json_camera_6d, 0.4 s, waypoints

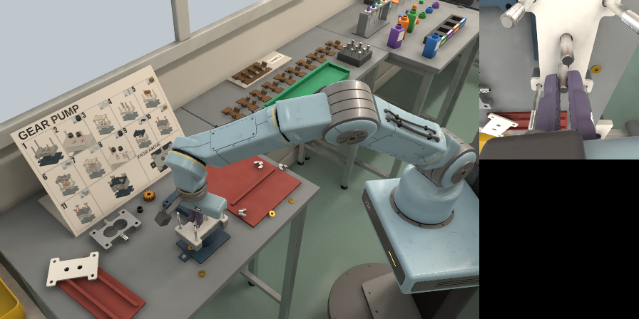R -107 139 995, -1 73 68, 90 30 -31, 8. Base. Camera 884, 0 -73 -68
{"arm": {"position": [-0.107, 0.139, 0.995], "rotation": [0.437, -0.611, 0.661, 0.900, 0.303, -0.314], "gripper": 0.008}, "base": [0.000, 0.000, 0.000]}

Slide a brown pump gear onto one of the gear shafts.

{"arm": {"position": [-0.107, 0.138, 0.994], "rotation": [0.437, -0.611, 0.660, 0.900, 0.303, -0.314], "gripper": 0.023}, "base": [0.000, 0.000, 0.000]}
